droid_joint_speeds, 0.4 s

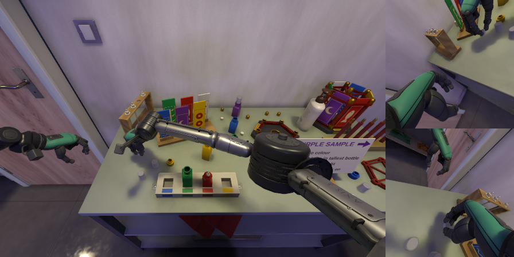R joints 68 -5 -84 61 54 -48 17, 495 216 861, 0 0 -100, 59 81 0, 8, tips 15 34 124, 24 56 126, 6 58 125, -10 41 58, -22 41 53. L joints 17 69 -23 80 96 -48 -43, 484 459 848, 1 0 -100, -86 50 -1, 39, tips 15 -20 124, 24 -74 126, 6 -73 125, -10 -40 66, -21 -39 60. Torso joints 303. Base. Head 0 40. Camera 114 1 1362, 72 0 -70, 0 -100 0

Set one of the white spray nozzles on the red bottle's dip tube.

[0.16, 0.34, 0.08, 0.25, 0.76, -0.09, -1.03, 1.00, 0.000, 0.000, 0.000, -0.002, -0.003, -0.001, 0.000, -0.003, -0.001, -0.001, 0.002, -0.002, -0.001, 0.003, -0.002, 0.00, 0.00, 0.00, 0.00, 0.01, 0.00, 0.00, 0.60, 0.000, 0.000, 0.000, 0.000, 0.000, 0.000, 0.000, 0.000, 0.000, 0.000, 0.000, 0.000, 0.000, 0.000, 0.000, -0.001, 0.000, 0.000, 0.000, 0.00, 0.00]
